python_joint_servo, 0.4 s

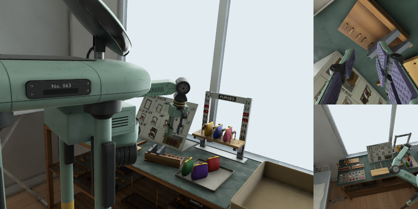R joints -75 107 75 110 79 101 73, 660 170 951, 7 18 -98, -94 34 -1, 34. Torso joints 597. Base. Camera -165 -648 1354, 63 74 -23, 77 -64 6
arm.servo_j([-1.316, 1.868, 1.301, 1.923, 1.385, 1.763, 1.272])
arm.gripper.move(0.034)
torso.move(0.597)
base.move(0.000, 0.000, 0.000)

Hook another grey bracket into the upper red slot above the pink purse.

arm.servo_j([-1.468, 1.799, 1.274, 2.105, 1.486, 1.705, 1.563])
